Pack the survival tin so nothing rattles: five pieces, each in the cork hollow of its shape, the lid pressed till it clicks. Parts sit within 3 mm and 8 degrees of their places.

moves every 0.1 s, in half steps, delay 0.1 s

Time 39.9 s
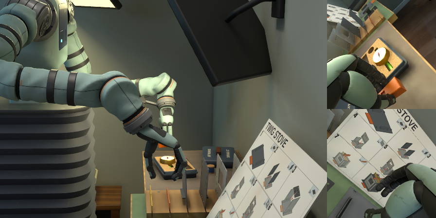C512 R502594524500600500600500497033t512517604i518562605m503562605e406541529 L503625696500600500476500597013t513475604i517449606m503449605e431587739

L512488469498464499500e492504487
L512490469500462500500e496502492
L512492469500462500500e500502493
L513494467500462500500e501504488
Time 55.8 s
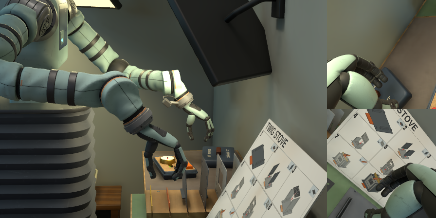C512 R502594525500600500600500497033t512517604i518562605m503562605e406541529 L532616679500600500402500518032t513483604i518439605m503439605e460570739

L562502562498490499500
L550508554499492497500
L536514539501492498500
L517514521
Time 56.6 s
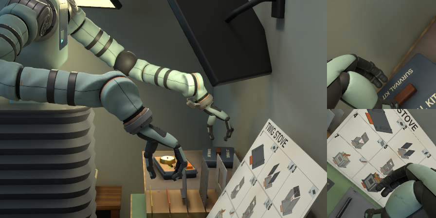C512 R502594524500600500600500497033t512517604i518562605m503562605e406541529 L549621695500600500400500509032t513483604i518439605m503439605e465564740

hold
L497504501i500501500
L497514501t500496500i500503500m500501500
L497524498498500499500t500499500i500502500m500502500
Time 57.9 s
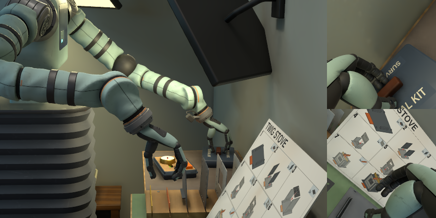C512 R502594524500600500600500497033t512517604i518562605m503562605e406541529 L548631694500600500400500509025t512479605i518442606m503441606e465567735

Lt500496500i500505500m500504500
Lt500494500i500506500m500506500
Li500507500m500506500
Lt500495500i500507500m500506500
Lt500495500i500507500m500506500
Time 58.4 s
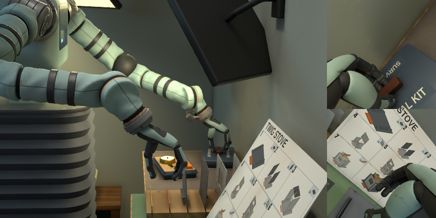C512 R502594524500600500600500497033t512517604i518562605m503562605e406541529 L548631694501600500400501509015t513475605i518448606m503447606e465567735

Lt500498499i500503499m500501499
Lt501493498i499505498m500501499
Lt501487496i499507497m500502498
L499494502t501486495i499508496m500504498
L499482502499498502500
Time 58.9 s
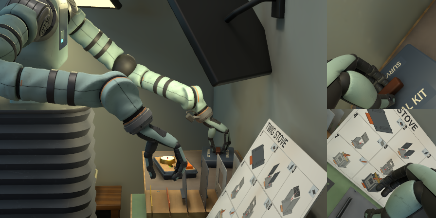C512 R502594524500600500600500497033t512517604i518562605m503562605e406541529 L548631694500600500400500509012t513474605i518450606m503449606e465567735

L494464501t502486496i499510497m500505498
L482440490500494500500t502487496
L465426476500488500500i500510497
L442436460500484500500e481516504
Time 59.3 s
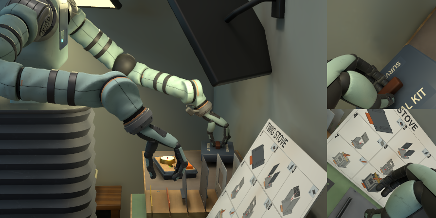C512 R502594524500600500600500497033t512517604i518562605m503562605e406541529 L547624693500600500400500506011t512473604i517450606m503449605e464567738

L424454445500484500500e475528487
L412474437500484500500e466540472
L409490435502484501500e461544458
L412500434502484501500e458542449
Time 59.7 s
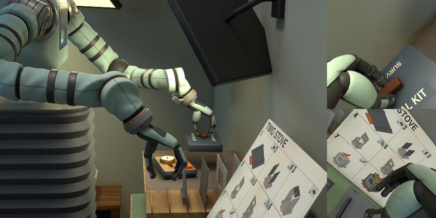C512 R501595524500600500600500497033t512517604i518562605m503562605e406541529 L532614682500600500400500494011t513473604i518450606m503449605e458573737

L415506436499484502500e454540444
L427514447499484502500e456534448
L444520461500486500500e465524456
L467520477500488500500e479514471
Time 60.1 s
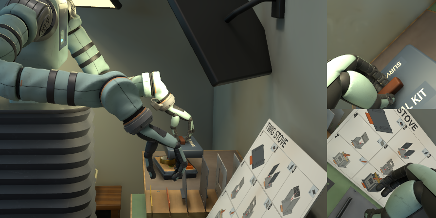C512 R502594524500600500600500497033t512517604i518562605m503562605e406541529 L514616669500600500402500482011t513473604i518450606m503449605e448581726

L486518493500492500500
L494512501
hold
hold
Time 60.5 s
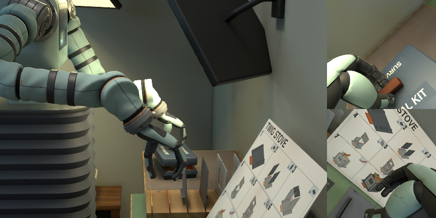C512 R502594524500600500600500497033t512517604i518562605m503562605e406541529 L510620665500600500403500476011t513473604i518450606m503449605e445583722

hold
L499498502
L500504500499498497500
L500506500499498494500
L499508502
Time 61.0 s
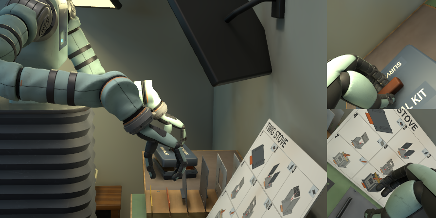C512 R502594524500600500600500497033t512517604i518562605m503562605e406541529 L510621665501600500403501475011t513473604i518450606m503449605e445583722

L498508503
L498508503
L499508502
L499508502
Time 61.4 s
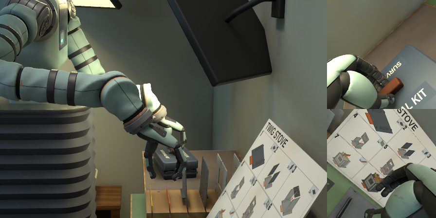C512 R502594524500600500600500497033t512517604i518562605m503562605e406541529 L510623665502600500403502475011t513473604i518450606m503449605e445584722

L499508502
L499508502
L497504501
L497500501
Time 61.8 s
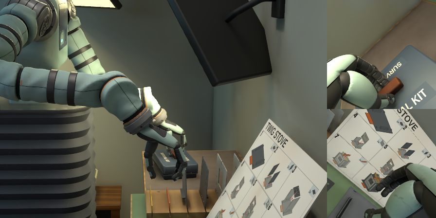C512 R502594524500600500600500497033t512517604i518562605m503562605e406541529 L511626665502600500403502475011t513474604i518450606m503449605e445583723

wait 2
L499502502
L499508502
L499512502
L499518502
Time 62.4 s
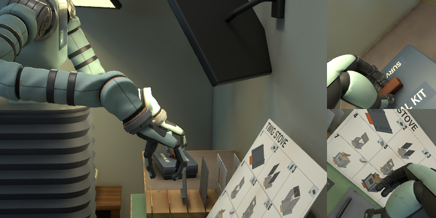C512 R501594524500600500600500497033t512517604i518562605m503562605e406541529 L511626665502600499403502475011t512474604i518450606m503449605e445583723

L499522502
L499524502
hold
hold
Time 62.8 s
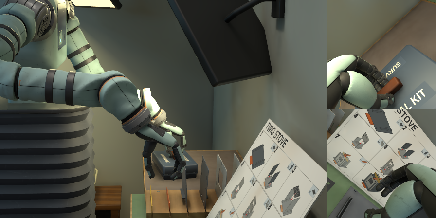C512 R501594525500600500600500497033t512517604i518562605m503562605e406541529 L510627665503600499403503475011t512473604i518450606m503449605e445583722

L502500501t501490498i499508498m501504499
L500502500t501496499i500503499m500502499
L500502500t500501500i500499500m499500500
L498498503m500498500
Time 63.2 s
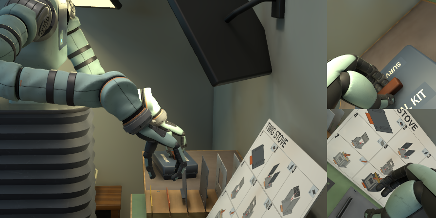C512 R502595524500600500600500497033t512517604i518562605m503562605e406541529 L511627665502600499403502475012t511474604i518450606m503449605e445584722

L498494503502500501500t501501500i500498500m500497500
L499488502502500504500t501502500i500497500m500497500
L500480500502500504500t500505500i500494500m500495500
L499470502t500510500i500488500m500490500
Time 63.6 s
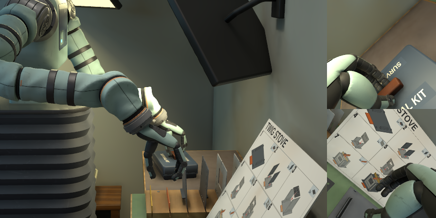C512 R501594524500600500600500497033t512517604i518562605m503562605e406541529 L511626665501600500403501475017t512476604i518447606m503446605e445584722

L495450504t500515500i500485499m500486500
L487432508t501512500i500488499m500488500e493502495
L474428513
L462432520
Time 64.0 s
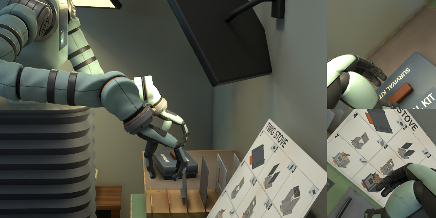C512 R502594524500600500600500497033t512517604i518562605m503562605e406541529 L510615666500600501403500475044t512489604i518432605m503433605e444584720

L461446522
L463462518
L473478515
L483488510
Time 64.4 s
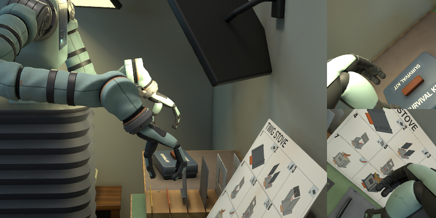C512 R501594524500600500600500497033t512517604i518562605m503562605e406541529 L502604670500600500403500475050t513492604i518430605m503430605e436587719

L491494506
hold
hold
hold
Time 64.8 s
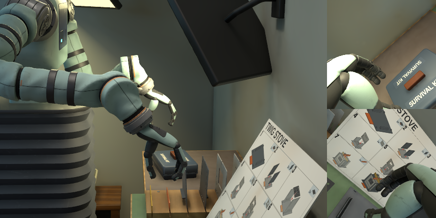C512 R502594524500600500600500497033t512517604i518562605m503562605e406541529 L499602671500600501403500475050t513492604i518430605m503430605e434588719

hold
hold
hold
hold
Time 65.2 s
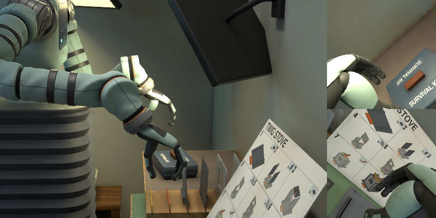C512 R502594524500600500600500497033t512517604i518562605m503562605e406541529 L499603671500600501403500475050t513492604i518430605m503430605e434588719

hold
hold
hold
hold
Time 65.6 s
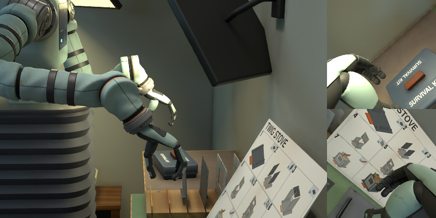C512 R502594524500600500600500497033t512517604i518562605m503562605e406541529 L499603671500600501403500475050t513492604i518430605m503430605e434588719

done
